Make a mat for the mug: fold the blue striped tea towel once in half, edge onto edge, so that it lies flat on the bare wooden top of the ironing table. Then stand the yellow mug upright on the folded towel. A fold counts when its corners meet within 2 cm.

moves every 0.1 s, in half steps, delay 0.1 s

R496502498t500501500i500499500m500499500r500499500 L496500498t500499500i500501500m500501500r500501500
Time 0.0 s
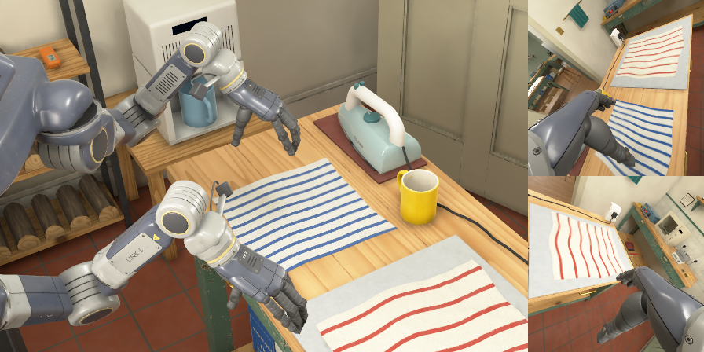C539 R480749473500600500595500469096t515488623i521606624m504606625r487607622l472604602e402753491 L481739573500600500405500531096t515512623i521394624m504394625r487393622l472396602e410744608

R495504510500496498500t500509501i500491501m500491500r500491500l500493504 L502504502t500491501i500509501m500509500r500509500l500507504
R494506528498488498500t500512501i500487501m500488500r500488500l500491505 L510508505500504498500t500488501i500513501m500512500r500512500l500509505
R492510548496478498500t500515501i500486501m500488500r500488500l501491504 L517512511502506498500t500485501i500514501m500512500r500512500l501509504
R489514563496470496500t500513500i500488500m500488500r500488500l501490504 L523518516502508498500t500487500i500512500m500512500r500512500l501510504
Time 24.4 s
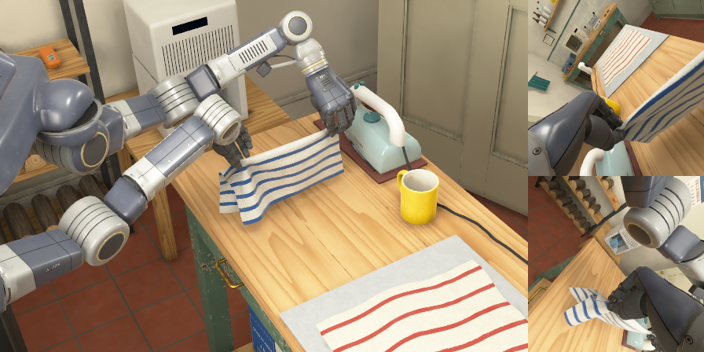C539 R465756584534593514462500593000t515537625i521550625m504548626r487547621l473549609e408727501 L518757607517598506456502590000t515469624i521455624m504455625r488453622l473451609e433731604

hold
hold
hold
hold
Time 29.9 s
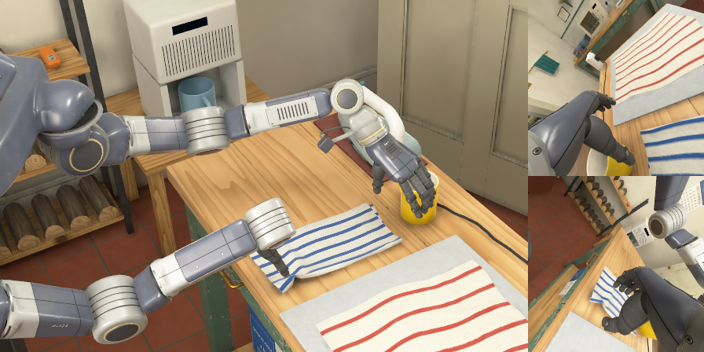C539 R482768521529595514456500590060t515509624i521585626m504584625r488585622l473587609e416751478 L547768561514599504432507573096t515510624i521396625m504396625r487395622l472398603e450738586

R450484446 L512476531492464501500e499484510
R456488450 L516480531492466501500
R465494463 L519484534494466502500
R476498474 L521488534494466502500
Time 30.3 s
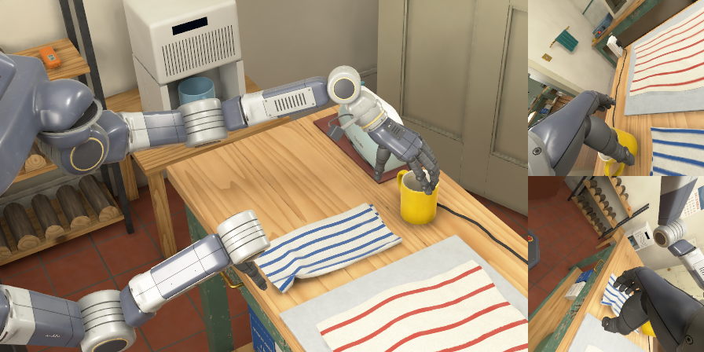C539 R472765510529595514456500590060t515509624i521585626m504584625r488585622l473587609e410758476 L551763568512599502415509551096t515510624i521396625m504396625r487395622l472398603e449735589

R487500487 L525490536494466500500
L527492538494468500500
L527494536494472502500
L524496532496476502500
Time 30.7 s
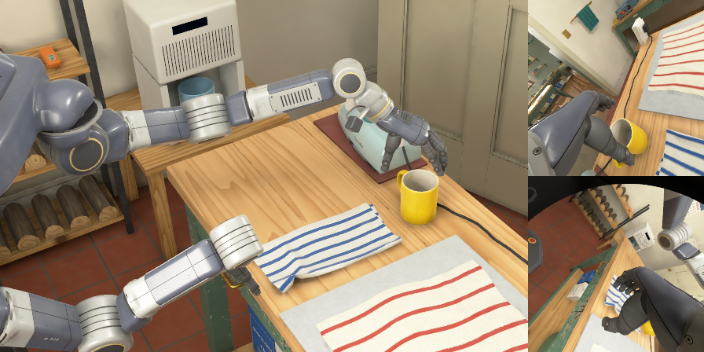C539 R470764508529595514456500590060t515509624i521585626m504584625r488585622l473587609e409759476 L557761577511599499405510528096t515510624i521396625m504396625r487395622l472398603e451732588

R498500498 L518498523498482500500
L511498517498490498500
L505498508500496498500
hold
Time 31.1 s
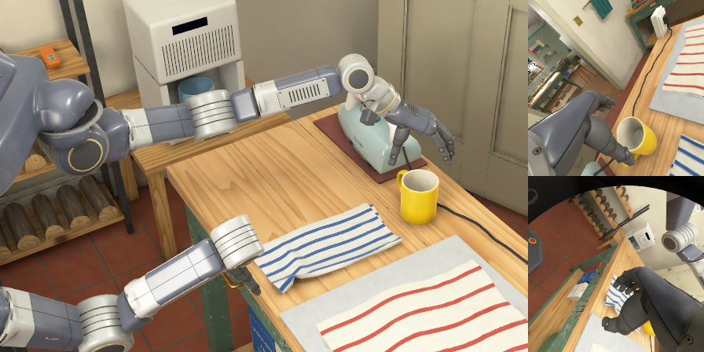C539 R470764508529595514456500590060t515509624i521585626m504584625r488585622l473587609e409759476 L561760582511599498402511517096t515510624i521396625m504396625r487395622l472398603e454729586

L496500498
L496500498500500500500
hold
hold
R505506510500502500500t500506500i500496500m500496500r500496500l500494500
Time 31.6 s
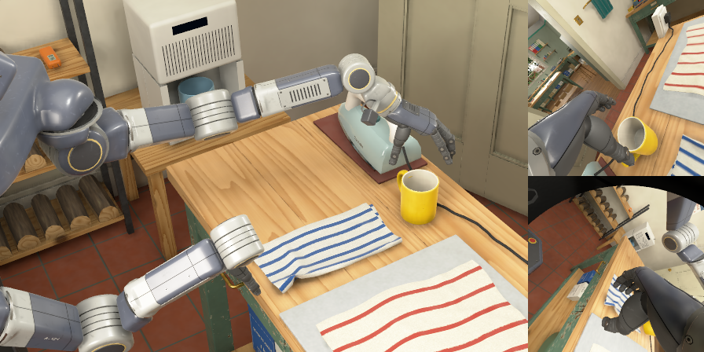C539 R470764508529595514456500590060t515509624i521585626m504584625r488585622l473587609e409759476 L561760582511599498402511517096t515510624i521396625m504396625r487395622l472398603e454728586

R516512521500504502500t500513500i500489500m500488500r500488500l500486500
R527518536500510506500t500513500i500489500m500488500r500488500l500487500
R535524545497514508500t500511500i500488500m500488500r500488500l500487500 L496500500
R540530551497518508500t500509500i500487500m500488500r500487500
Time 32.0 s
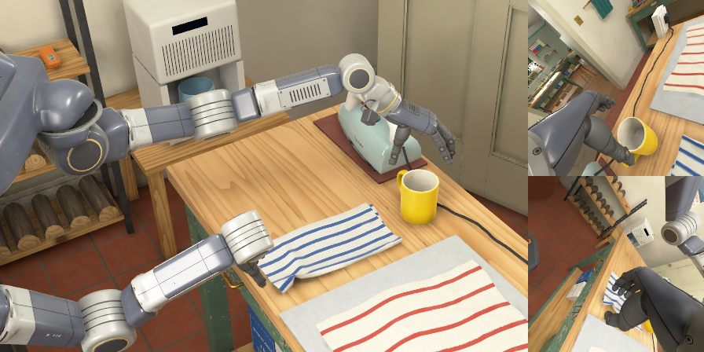C539 R475767514526596512461499592038t515521624i521574626m504573625r488574622l472573609e410757477 L561760582511599499402511517096t515510624i521396625m504396625r487395622l472398603e454728586

R544536556497520508500t500509500i500494500m500495500r500494500
R542542553497520508500t500503500i500493500m500495500r500494499l500496500
R541544547497518508500t500503500m500497500
R537546541500514506500i500497499m500499500
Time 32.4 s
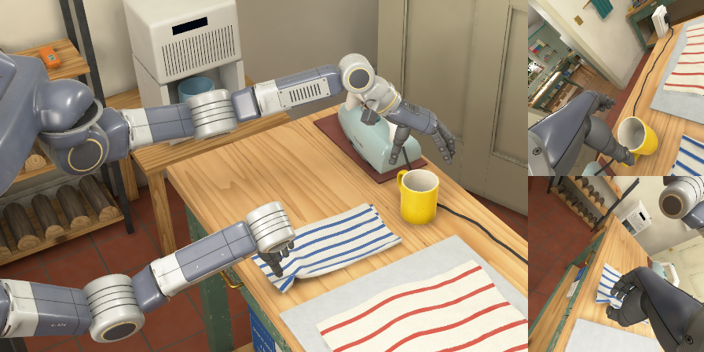C539 R484776525520598506474500597020t515529624i521564626m504564625r488564622l472566609e414751479 L561760582511599498402511517096t515510624i521396625m504396625r487395622l472398603e454728586

R534546533500510504500t500507498i500496498m500498499
R526546524500506500500t500501500i500499500m500499500
R521544518t500503499i500498500m500498500
R512542505t500506498i499497499m500498499
